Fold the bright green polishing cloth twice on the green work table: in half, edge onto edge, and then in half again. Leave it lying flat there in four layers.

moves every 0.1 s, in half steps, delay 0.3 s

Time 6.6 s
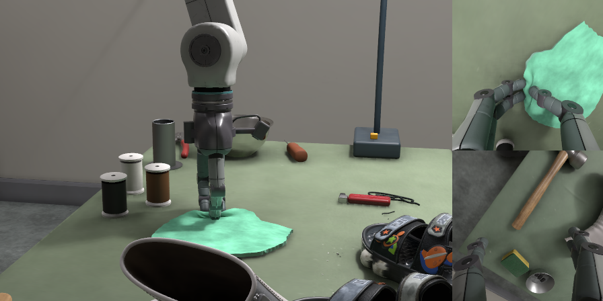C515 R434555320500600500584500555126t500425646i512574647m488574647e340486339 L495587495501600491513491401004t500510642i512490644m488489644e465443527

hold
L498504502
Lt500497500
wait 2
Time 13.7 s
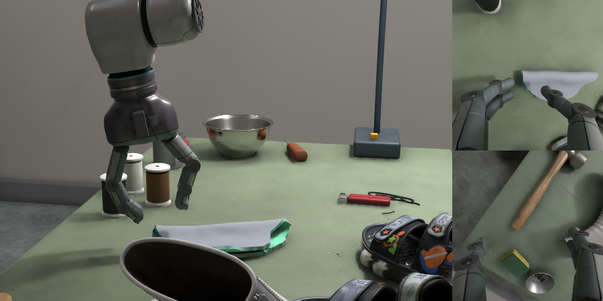C515 R434555320500600500584500555126t500425646i512574647m488574647e340486339 L477576469517599502598483513043t500530645i512471647m488471646e470437517

hold
L498502500t500499500i500501500m500501500
L500510498t500497500i500503500m500503500
L500518496t500498500i500502500m500502500
L501526494500502498500
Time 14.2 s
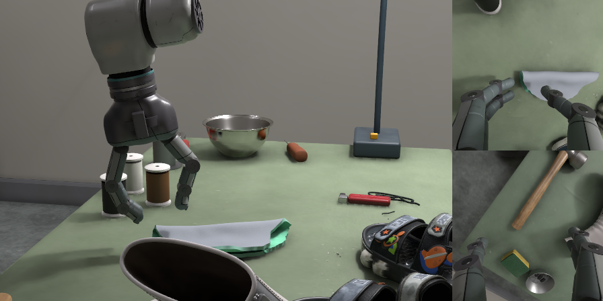C515 R434555320500600500584500555126t500425646i512574647m488574647e340486339 L477576469517599502598483513043t500530645i512471647m488471646e470437517

L501528494t500495499i500504499m500504499
L502524496t500499500i500501500m500501500
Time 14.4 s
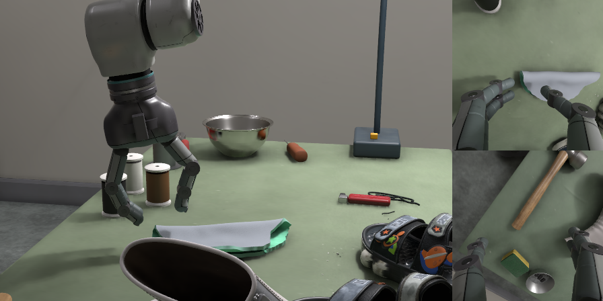C515 R434555320500600500583500555126t500425646i512574647m488574647e340486339 L477577469517599502598483513041t500529645i512471647m488472646e471439517

L500518496t500496499i500503499m500503499
L498514498t500500501i500501501m500500501
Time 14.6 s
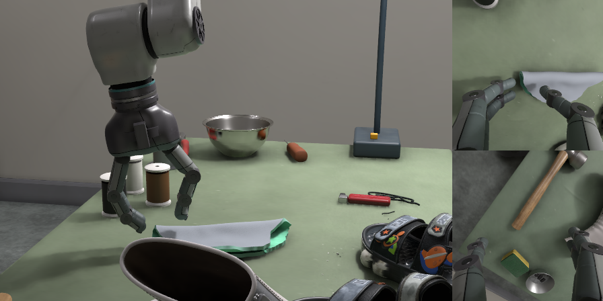C515 R434555320500600500583500555126t500425646i512574647m488574647e340486339 L477580468517599502598483512039t500528645i512473647m488473646e471442517

L500508500t500497500i500502500m500502500
L500504500t500494498i500504499m500504499
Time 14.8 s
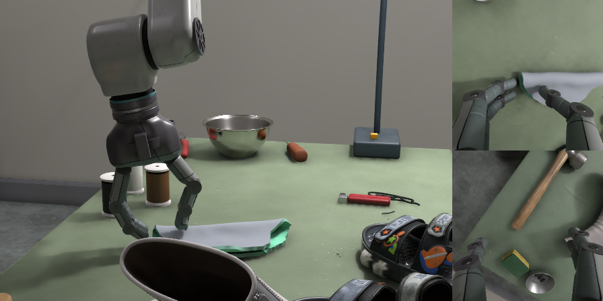C515 R434555320500600500583500555126t500425646i512574647m488574647e340486339 L478583468517598502598482512034t500526645i512474646m488475646e472446517

Lt500501500i500499500m500500501
L498502500t500503501i500499501m500499501
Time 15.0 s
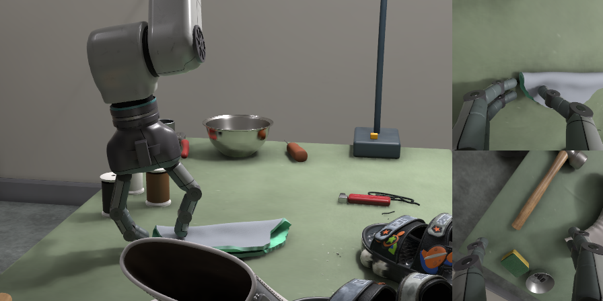C515 R434555320500600500583500555126t500425646i512574647m488574647e340486339 L478585467518598502598482512034t500525645i512475646m488475646e472448517

L500502502t500501501i500499501m500499501
L502502502500500498500t500496500i500503500m500504499
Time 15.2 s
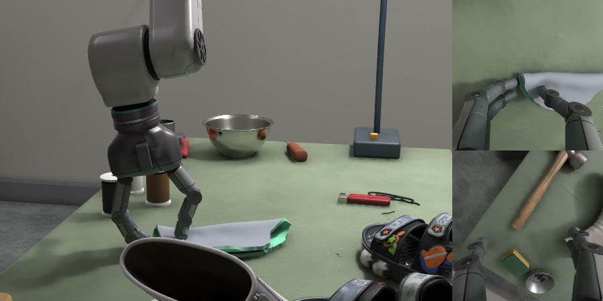C515 R434555320500600500583500555126t500425646i512574647m488574647e340486339 L478586467518598502598482512032t500524645i512476646m488475646e472449518

L504502502500500496500t500492498i500507498m500506498
L506502503501500494500t500491497i500508498m500508498
